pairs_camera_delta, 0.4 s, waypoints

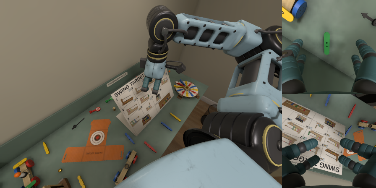R 48 -24 413, 0 64 77, -31 73 -61, 35, tips 19 -26 110, 19 26 110, -19 26 110, -19 -26 110. L -651 374 398, 0 64 77, -6 77 -64, 104, tips 19 61 132, 19 -59 133, -19 -59 133, -19 59 133. Base. Head -32 50. Camera 618, 0 -64 -77

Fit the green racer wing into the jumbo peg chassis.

R: position x=+0 y=+0 z=+0 rotation rx=+0.1 ry=-0.4 rz=+0.0 grip=+1 thumb thumb_x=+0 thumb_y=+0 thumb_z=-1 index index_x=+0 index_y=+0 index_z=-1 middle middle_x=+0 middle_y=+0 middle_z=+0 ring ring_x=+0 ring_y=-1 ring_z=+0 | L: position x=-1 y=+3 z=+9 rotation rx=+0.0 ry=+0.3 rz=+0.6 grip=-4 thumb thumb_x=+0 thumb_y=-7 thumb_z=-1 index index_x=+0 index_y=+5 index_z=-2 middle middle_x=+0 middle_y=+5 middle_z=-2 ring ring_x=+0 ring_y=-5 ring_z=-2 | base forward=+0 left=+0 turn_left=+0.0
